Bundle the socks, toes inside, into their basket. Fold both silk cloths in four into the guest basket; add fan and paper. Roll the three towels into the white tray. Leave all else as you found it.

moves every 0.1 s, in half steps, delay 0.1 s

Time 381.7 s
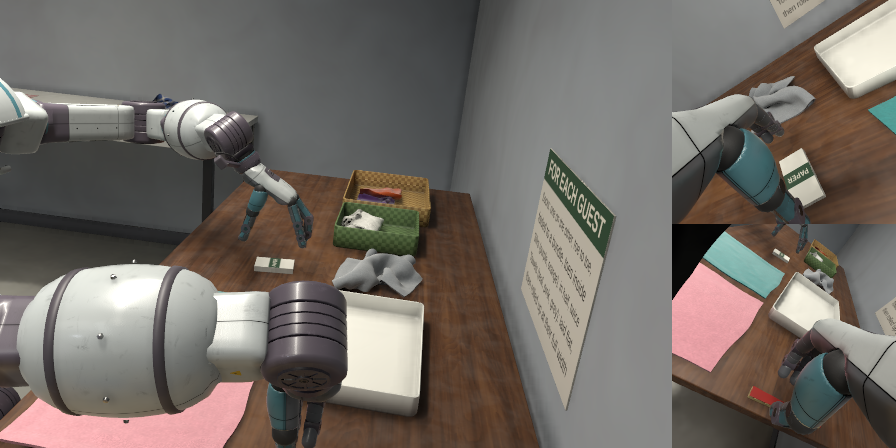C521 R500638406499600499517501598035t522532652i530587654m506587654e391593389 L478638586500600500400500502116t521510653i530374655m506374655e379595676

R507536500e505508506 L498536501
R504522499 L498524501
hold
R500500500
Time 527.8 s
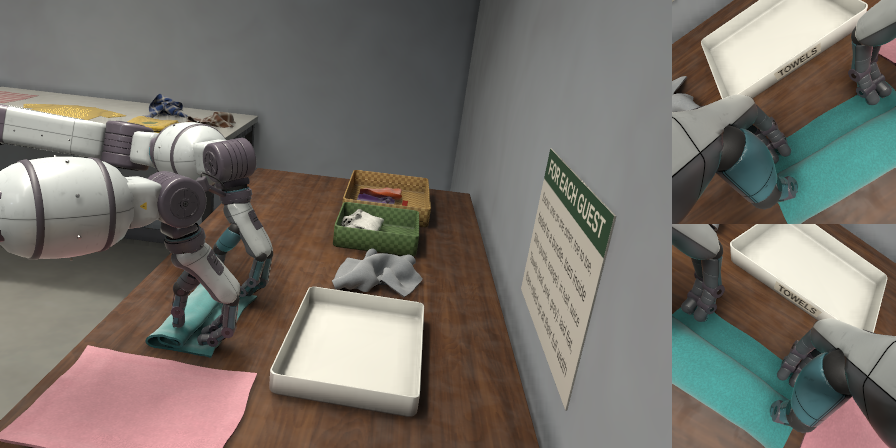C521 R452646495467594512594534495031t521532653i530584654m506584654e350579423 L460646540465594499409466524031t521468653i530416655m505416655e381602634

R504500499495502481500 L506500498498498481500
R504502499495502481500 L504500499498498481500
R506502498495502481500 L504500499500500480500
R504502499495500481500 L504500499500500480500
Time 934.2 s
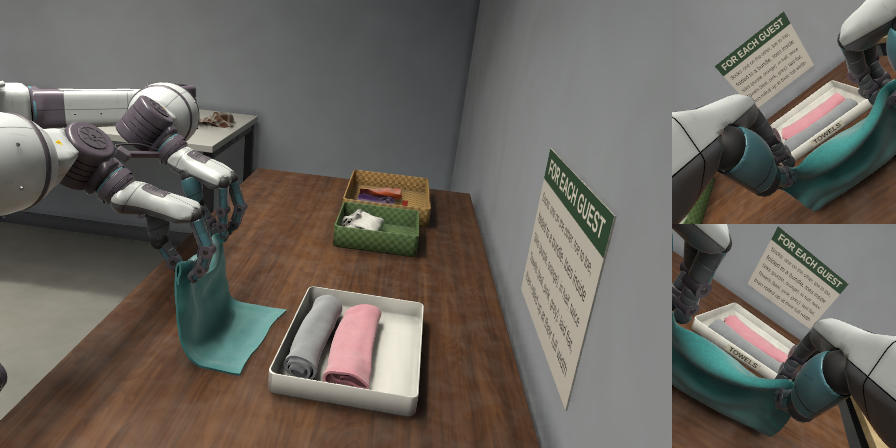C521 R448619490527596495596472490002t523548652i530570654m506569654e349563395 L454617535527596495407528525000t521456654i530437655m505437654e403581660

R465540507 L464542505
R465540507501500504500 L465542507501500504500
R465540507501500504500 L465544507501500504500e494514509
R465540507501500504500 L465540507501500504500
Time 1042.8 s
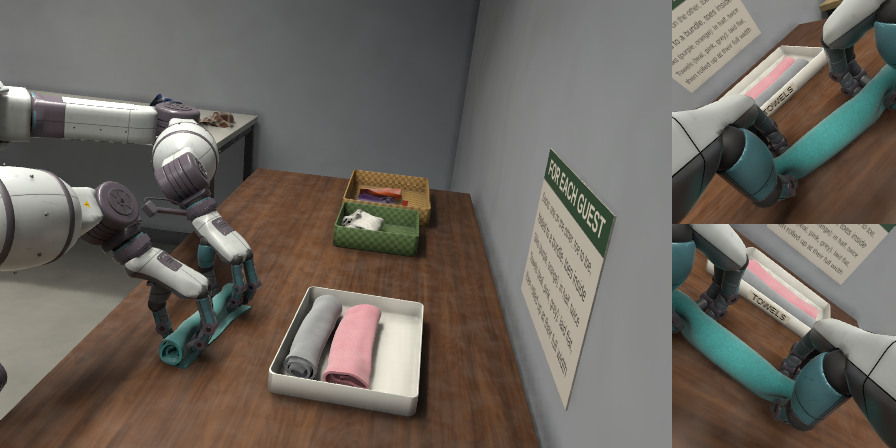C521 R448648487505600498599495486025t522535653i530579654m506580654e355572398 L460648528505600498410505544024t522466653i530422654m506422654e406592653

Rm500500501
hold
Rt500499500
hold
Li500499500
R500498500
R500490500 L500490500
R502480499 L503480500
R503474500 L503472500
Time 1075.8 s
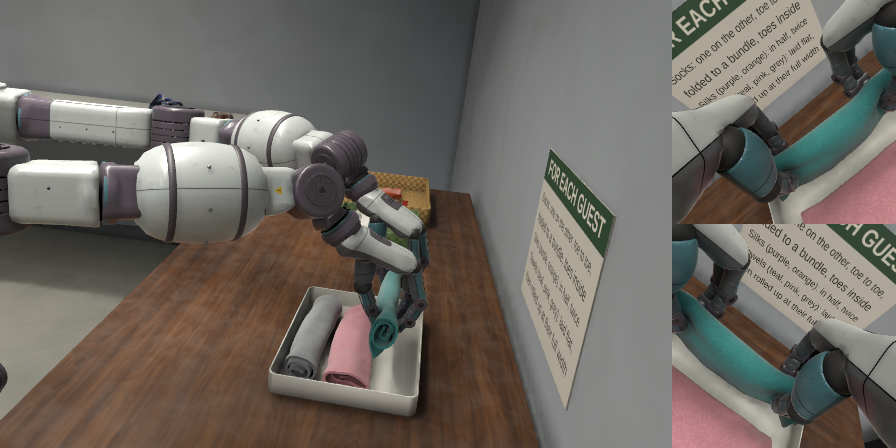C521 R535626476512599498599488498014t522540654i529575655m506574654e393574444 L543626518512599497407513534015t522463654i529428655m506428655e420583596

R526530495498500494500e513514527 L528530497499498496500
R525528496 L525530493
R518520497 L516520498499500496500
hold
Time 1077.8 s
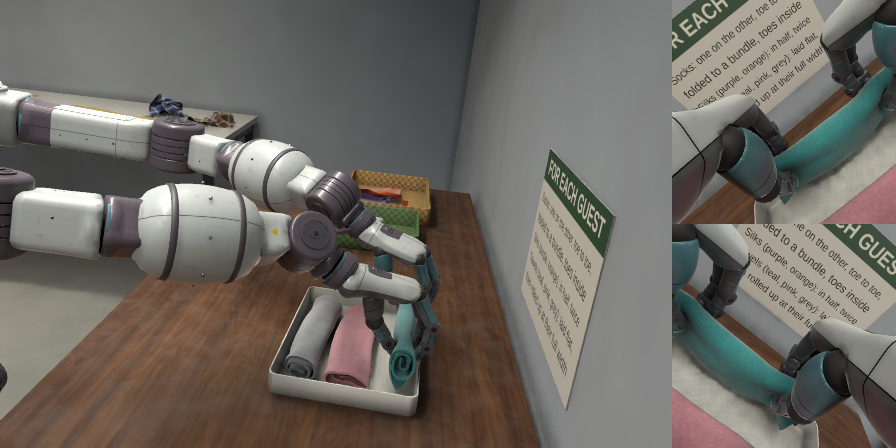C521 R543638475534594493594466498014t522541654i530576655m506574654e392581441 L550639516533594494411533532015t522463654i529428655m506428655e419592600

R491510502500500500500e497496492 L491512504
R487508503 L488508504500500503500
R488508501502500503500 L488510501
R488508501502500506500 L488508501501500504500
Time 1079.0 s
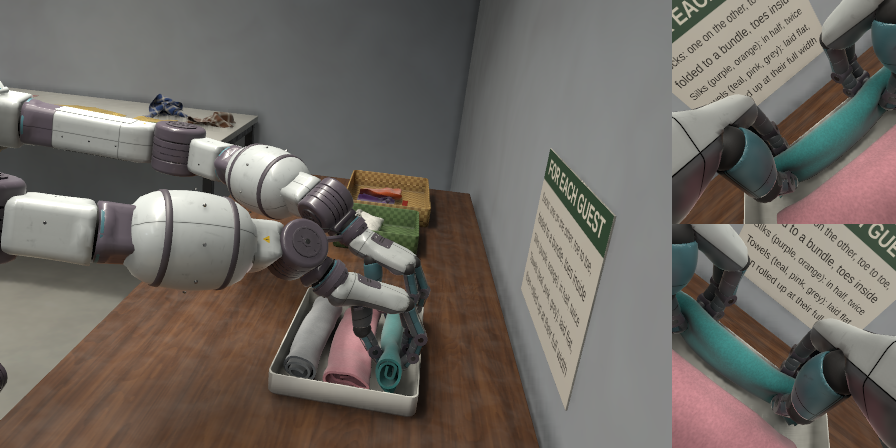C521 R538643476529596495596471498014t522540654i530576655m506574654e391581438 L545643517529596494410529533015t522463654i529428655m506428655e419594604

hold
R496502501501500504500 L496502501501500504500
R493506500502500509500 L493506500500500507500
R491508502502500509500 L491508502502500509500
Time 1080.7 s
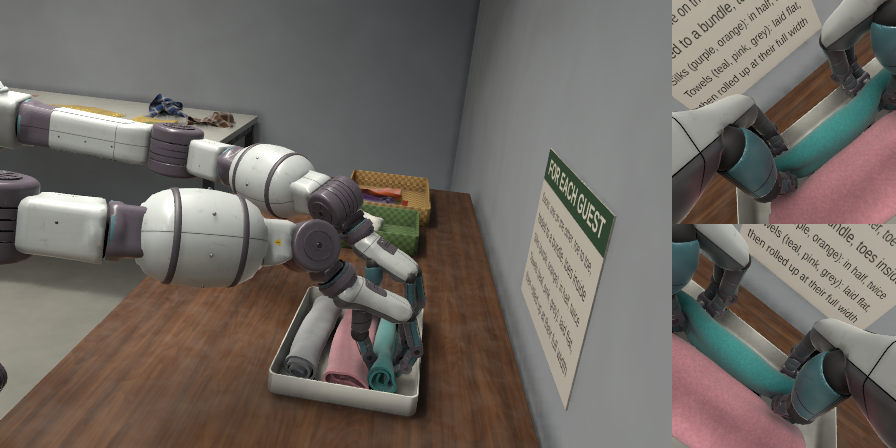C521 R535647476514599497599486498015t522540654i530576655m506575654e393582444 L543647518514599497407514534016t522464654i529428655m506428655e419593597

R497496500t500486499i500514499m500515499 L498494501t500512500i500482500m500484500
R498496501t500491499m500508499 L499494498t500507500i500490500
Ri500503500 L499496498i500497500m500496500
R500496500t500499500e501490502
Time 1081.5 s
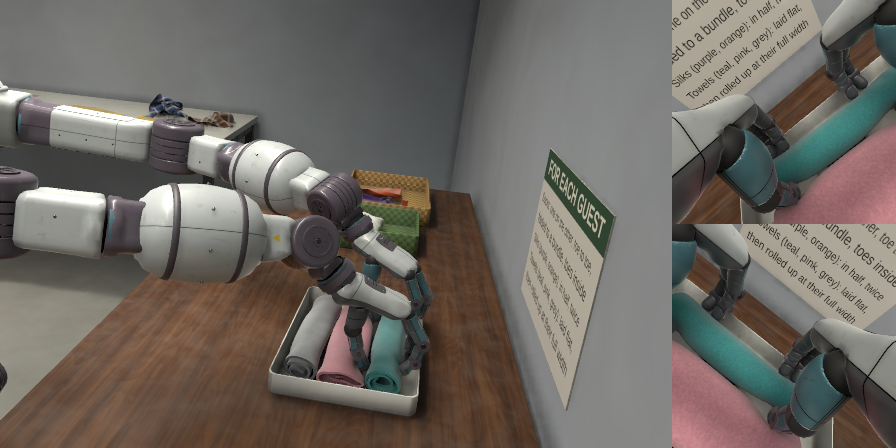C521 R535645477514599497599486498049t521524653i530593655m506592654e393580443 L542645518514599497407514534048t521476653i530408655m506408655e419591598

R500496500
R500494500 L500496500
R500494500 L498496501
R500496500 L500494500
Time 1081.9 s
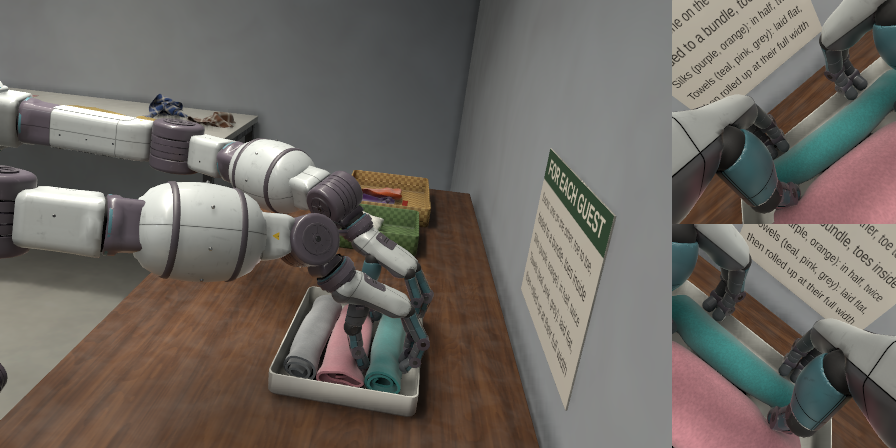C521 R535644477514599497599486498049t521524653i530593655m506592654e393580443 L542645518514599497407514534048t521476653i530408655m506408655e419591599

R500496500 L500496500
hold
R500496500 L500498500
R500498500
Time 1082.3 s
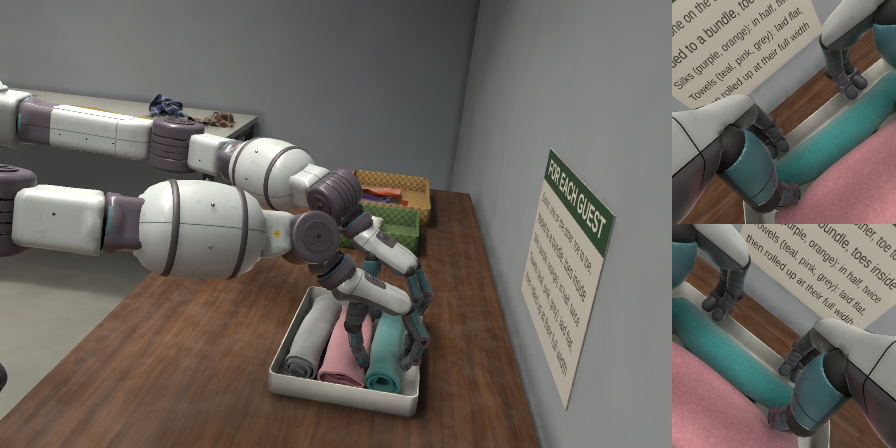C521 R535643476514599497599486498049t521524653i530593655m506592654e393580443 L542644518514599497407514534048t521476653i530408655m506408655e419591599

hold
hold
hold
R501494502 L502492499
R503486500 L502486499
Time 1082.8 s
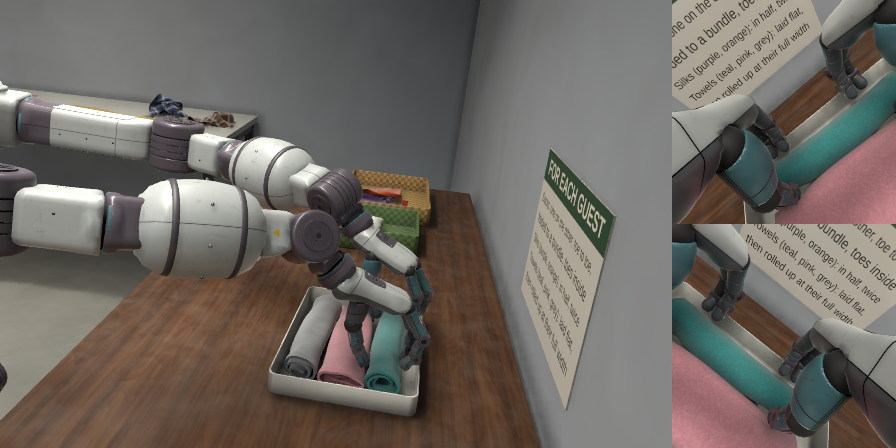C521 R535643476514599497599486498049t521524653i530593655m506592654e393580443 L542644518514599497407514534048t521476653i530408655m506408655e420590598

R503480500 L503480500
R502482499 L503482500
R502480499501500502500 L503478500500500503500
R503478498 L502478499
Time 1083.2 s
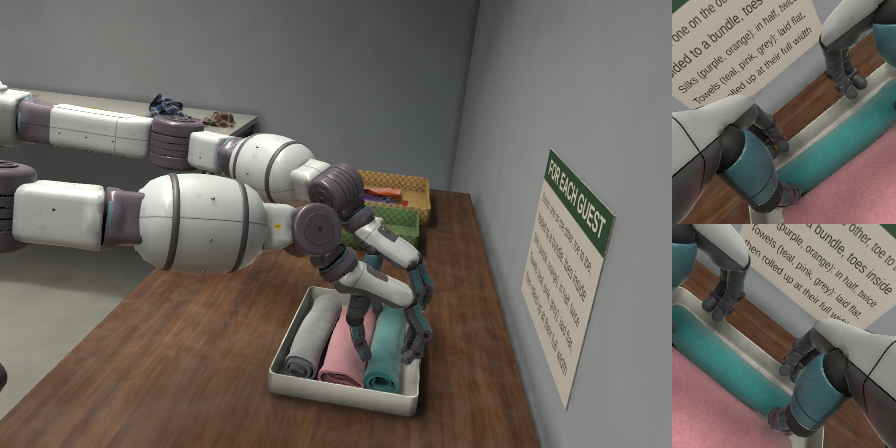C521 R535639477514599497599486498049t521524653i530593655m506592654e393578443 L543640518514599497407514534048t521476653i530408655m506408655e420589597

R503476500501500502500 L503474500
R503476500500500503500 L503474500501500502500
R502476499500500503500 L503476500
R499478498501500504500 L499480498501500504500
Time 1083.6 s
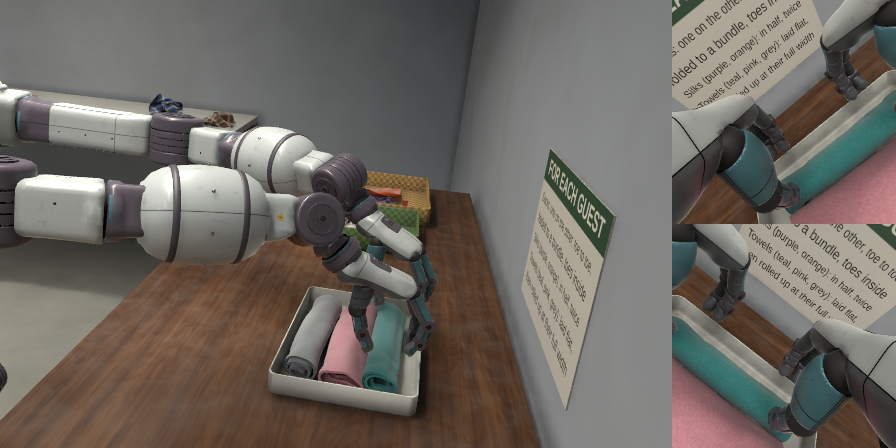C521 R536635476512599497599488498049t521524653i530593655m506592654e394576444 L543635518512599498407512534048t521476653i530408655m506408655e420586596

R497480500 L497482500
R498478501500500503500 L499478498501500504500
R498478501500500503500 L498480501
R500480503501500504500e500482510 L497480500
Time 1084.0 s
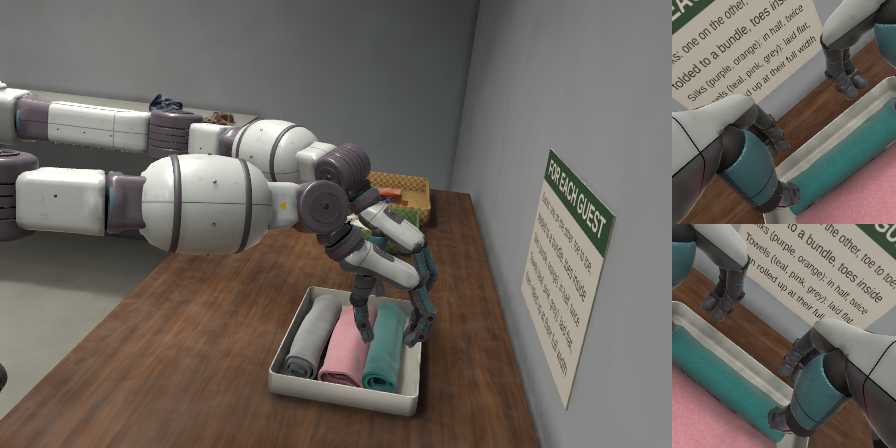C521 R535630476510599498599490498049t521524653i530593655m506592654e394575445 L543631517509600498406509534048t521476653i530408655m506408655e420584594

Re500488507 L498488501501500502500
R500496500 L500494500
hold
hold
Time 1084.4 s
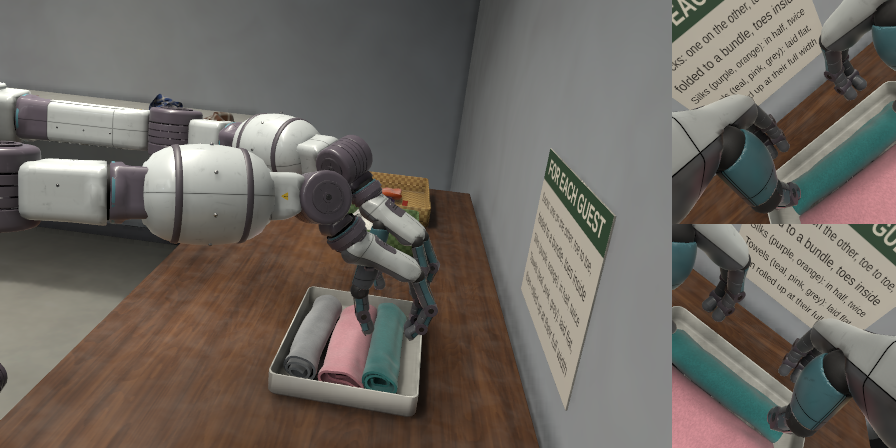C521 R535628477508600498600492498049t521524653i530593655m506592654e394573446 L542629518509600498406509534048t521476653i530408655m506408655e420583593

R477484503500502500500t500498500i500501500m500502500 L479486509500498500500t500501500i500499500m500499500e502486539
R455470504501504502500t500495500i500505500m500505500 L458470514500498503500t500504500i500496500m500495500
R441458505501504502500t500492500i500508500m500509500 L445458520500496503500t500508500i500492500m500492500
R439460506501502504500t500490500i500511500m500511500 L441458515500496503500t500511500i500490500m500490500
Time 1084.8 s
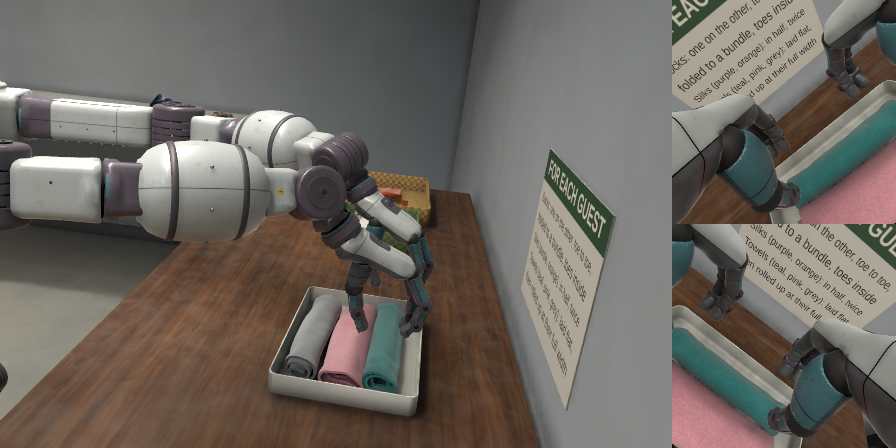C521 R529625477508600498600492496054t521521653i530595655m506595654e390569438 L537625519508600499406508533053t521478653i530405655m506405655e420580604

R442462504501504504500t500489500i500511500m500511500 L444464515501496504500t500512500i500489500m500489500
R444466503502504506500t500488500i500511500m500511500e471468459 L444468515500498507500t500512500i500489500m500489500
R437470503502504506500t500488500i500511500m500511500e466466456 L439470519500498507500t500511500i500489500m500489500e489478561
R426476502502504506500t500488500i500511500m500511500e460470450 L428472525499496506500t500511500i500489500m500489500e490478566
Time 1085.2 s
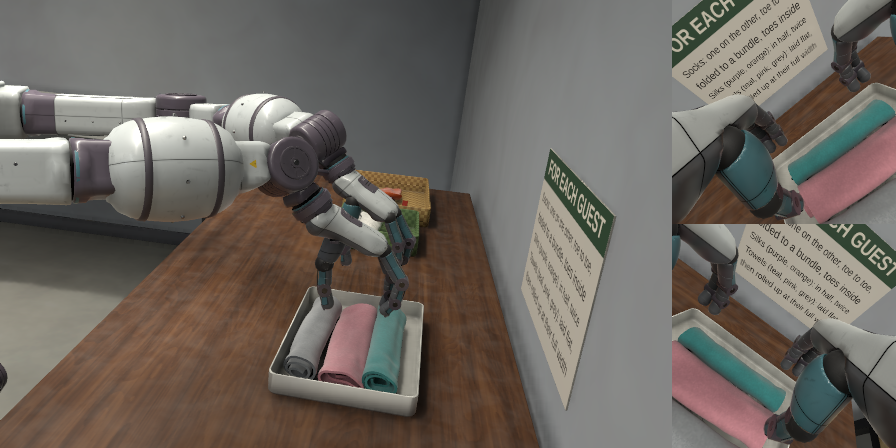C521 R519618478506600499600494494077t521510653i530607655m506607654e385564431 L527619522506600499405506530076t521490653i530394655m506394655e419577613

R418476502501504504500t500488500i500511500m500511500e458474449 L422474527499494506500t500511500i500489500m500489500e485482569
R418476502501504504500t500488500i500511500m500511500e458476452 L422478527500494507500t500512500i500490500m500488500e485486562
R420478501502504506500t500489499m500511500e458478454 L424478526t500511499i500489499m500488499e485488557
R422480500502506506500t501492498i500507498m500509500e458478459 L425478524502496506500t500509499i500491499m500490500e483484553
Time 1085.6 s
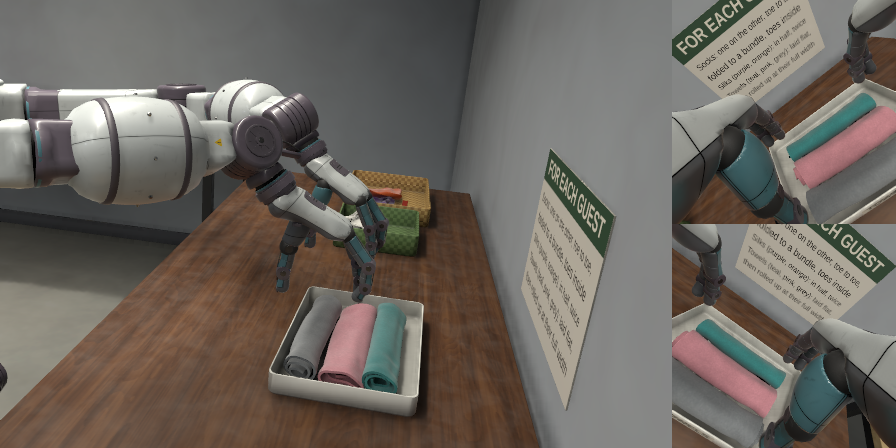C521 R501613479504600499599496491111t521492653i530624655m506623654e374557418 L510613528504600499404504526109t521507653i530378655m506378655e415573630

R420480501500506507500i500504499e461480462 L424480526500496507500e485486549
R424478503500504507500i500504499e464482467 L428480525500496507500e486484544
R451486502e477490480 L453488518
R482496499 L482494506
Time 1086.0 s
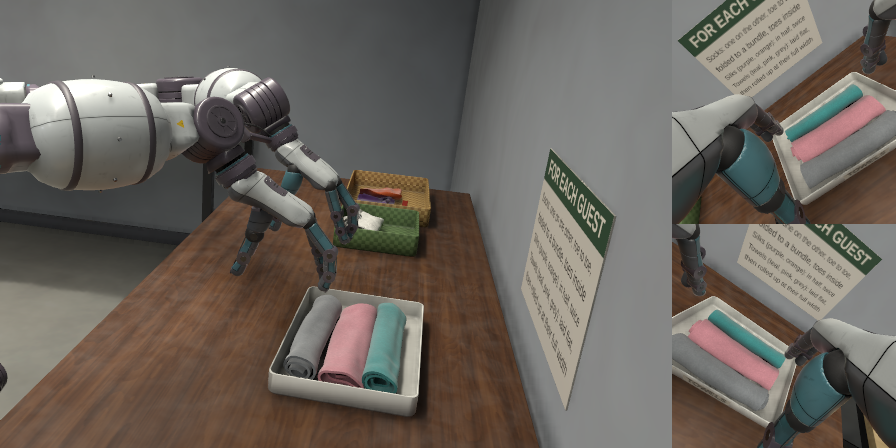C521 R485608479501600499599499487119t522486651i530630653m506630654e367554411 L495609533501600500403501524119t521513652i530372654m506370655e412571640

hold
R504504499t500500501
hold
hold
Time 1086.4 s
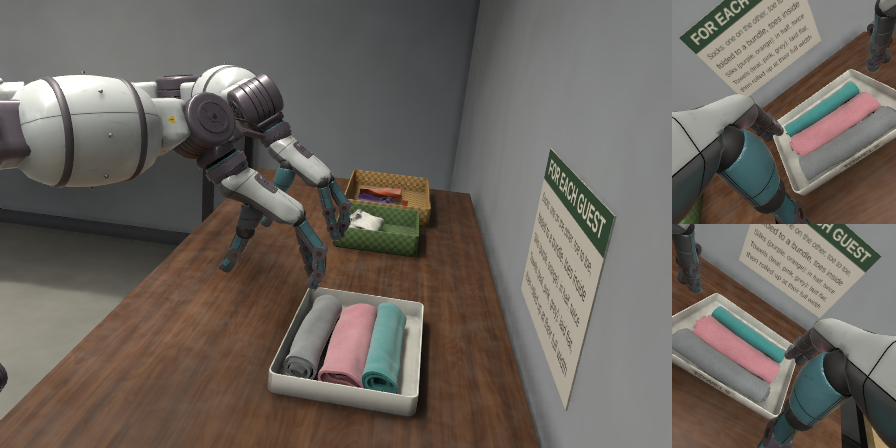C521 R485609479500600499599500487119t522486651i530628654m506630654e367554411 L495609533500600500403500524119t521513652i530372654m506370655e412571640

R497496502 L496496501
R498496501 L497496500
hold
R500500500
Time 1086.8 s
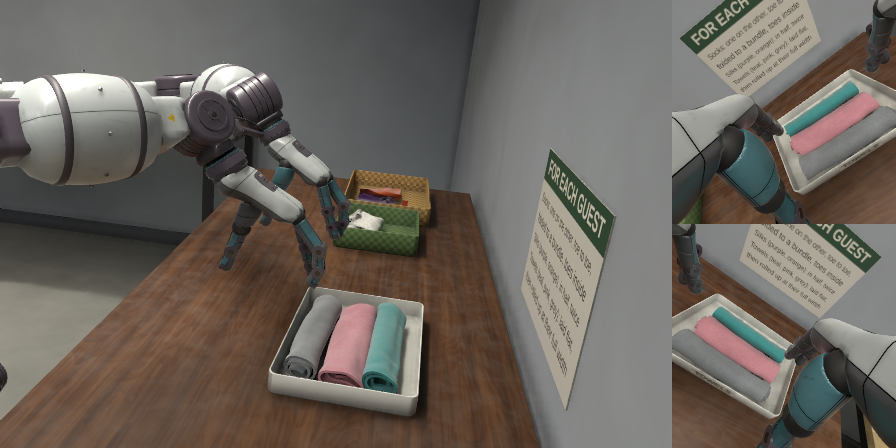C521 R484608479500600499599500487119t522486652i530628654m506630654e367553412 L494608533500600500403500524119t521513652i530372654m506370655e412571640

hold
hold
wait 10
R469498499500502500500 L471498512500498500500
R437498500500504500500 L440498523500496500500
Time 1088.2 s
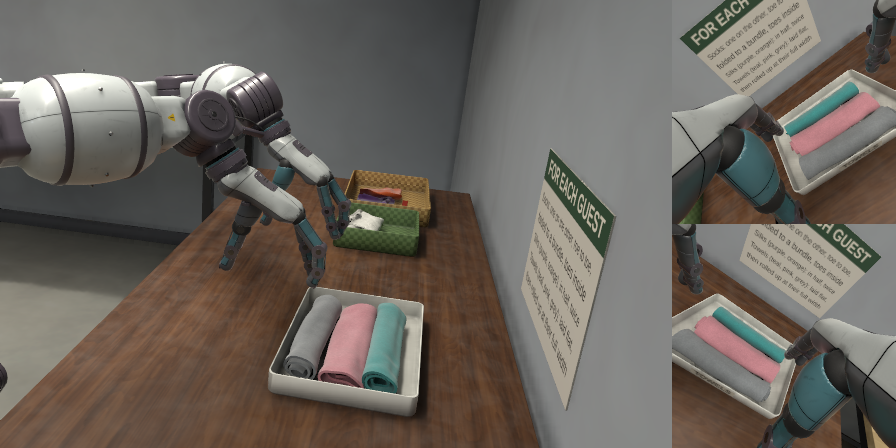C521 R484608479500600500599500487119t522486652i530628654m506630654e367553412 L494608533500600500403500524119t521513652i530372654m506370655e412570640

R417496500e455492461 L422496530
R416494502500502500500e454490462 L422494530500498500500
R419496499501502502500e452490464 L425496530501498502500
R422500497501504502500 L426500529501496502500e475490547
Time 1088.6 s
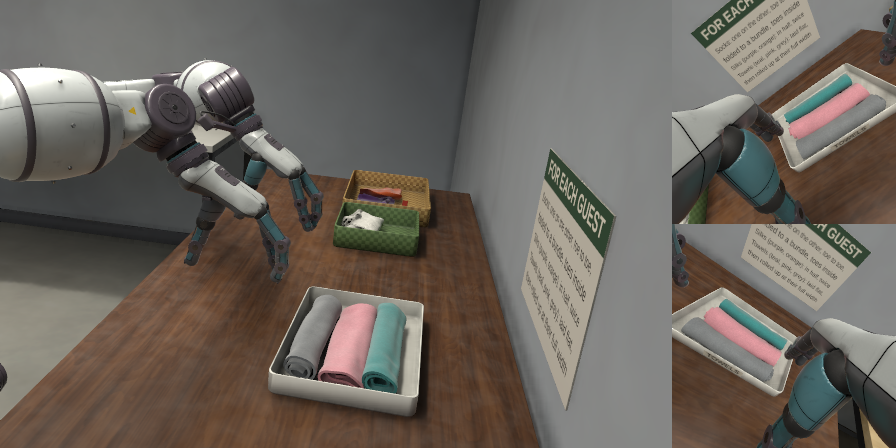C521 R468607479501600500599499485119t522486652i530628654m506630654e359552404 L479607539501600499402501522119t521513652i530372654m506370655e408571649

R422500497 L425500527
R420496501 L425496527500498503500
R417498500500502503500 L425496530500498503500
R424498500500504503500 L431496528501496502500
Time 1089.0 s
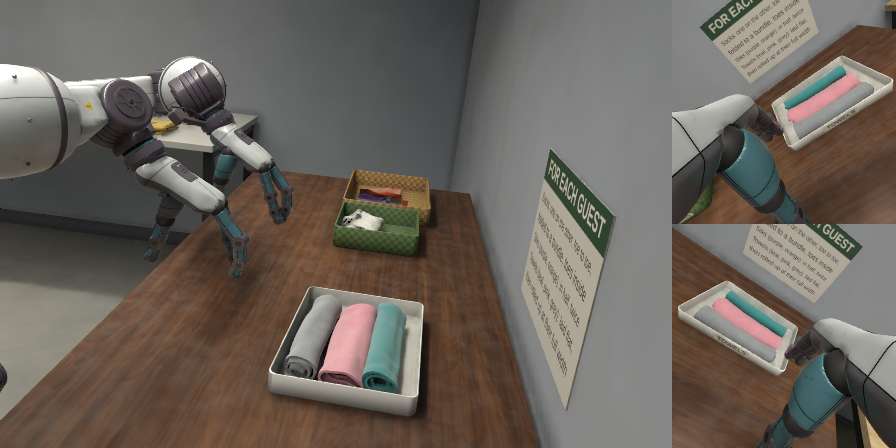C521 R450607479501600500599499483119t522486652i530628654m506630654e347552396 L462607546501600499402501519119t521513652i530372654m506370655e402570661

R452498499 L453500518
Le495492506
Re498492501
hold
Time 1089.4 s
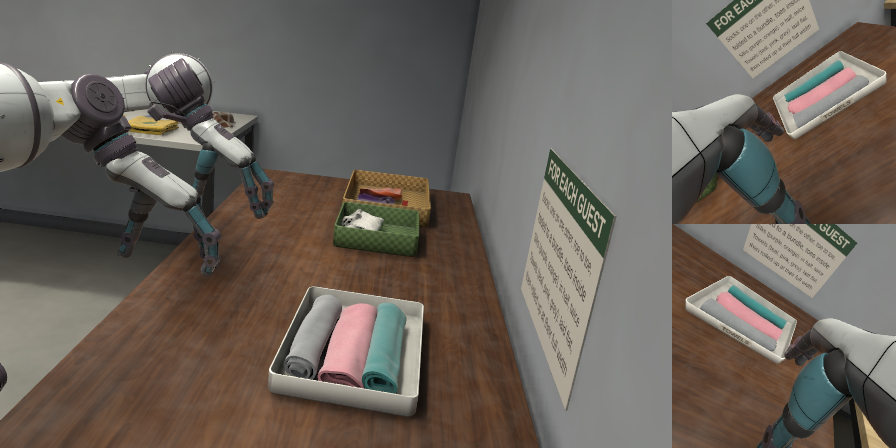C521 R443606479500600500598500482119t522486652i530628654m506630654e344553394 L456607548501600500402501518119t521514652i530372654m506370655e400570664

hold
hold
hold
hold
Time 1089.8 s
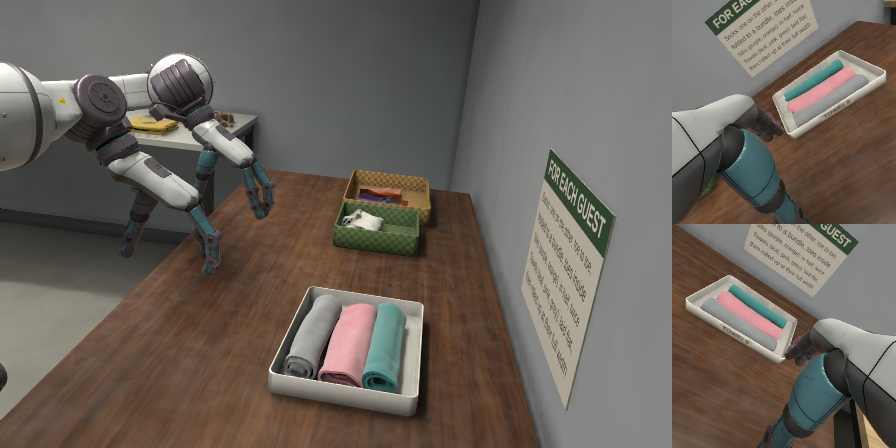C521 R444606479500600500598500482119t522486652i530628654m506630654e344552394 L456607548500600500402500518119t521514652i530372654m506370655e400569664

hold
hold
R500502500 L500500500
R502504499 L502502499
hold
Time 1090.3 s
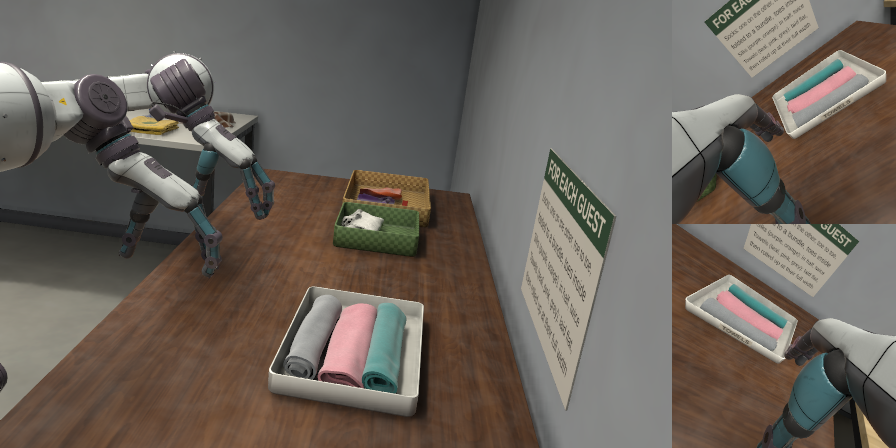C521 R444607479500600500598500482119t522486652i530628654m506630654e344552394 L456607548500600500402500518119t521514652i530372654m506370655e400569664

hold
hold
hold
hold
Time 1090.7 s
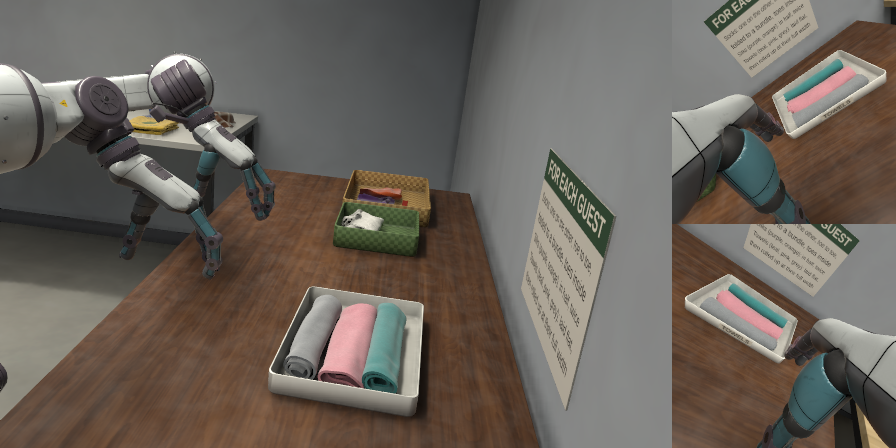C521 R444607479500600500598500482119t522486652i530628654m506630654e344552394 L457607548500600500402500518119t521514652i530372654m506370655e400569664

hold
hold
hold
hold
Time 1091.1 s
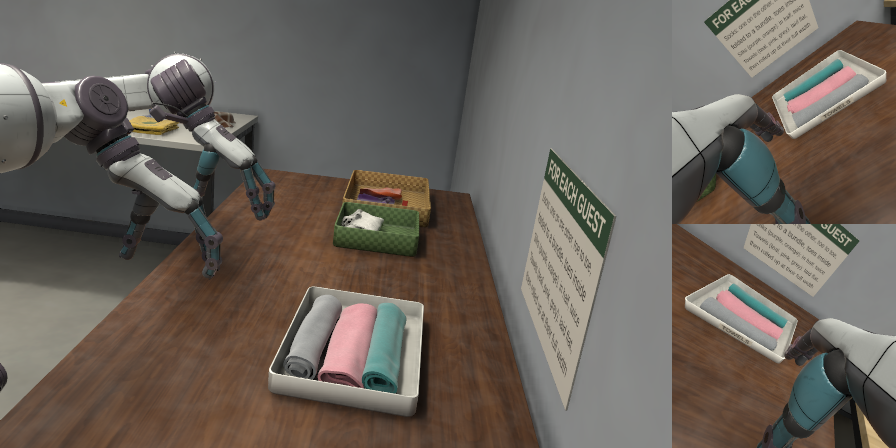C521 R444607479500600500598500482119t522486652i530628654m506630654e344552394 L457607548500600500402500518119t521514652i530372654m506370655e400569664

hold
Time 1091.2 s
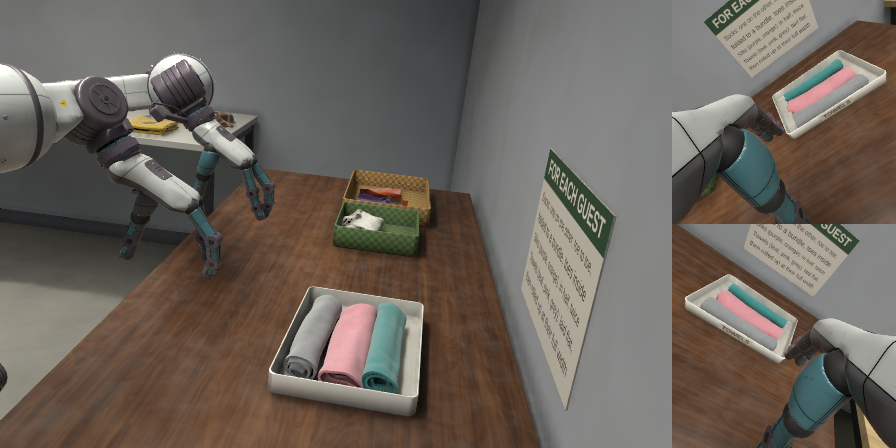C521 R444607479500600500598500482119t522486652i530628654m506630654e344552394 L457607548500600500402500518119t521514652i530372654m506370655e400569664

hold
hold
hold
hold
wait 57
done
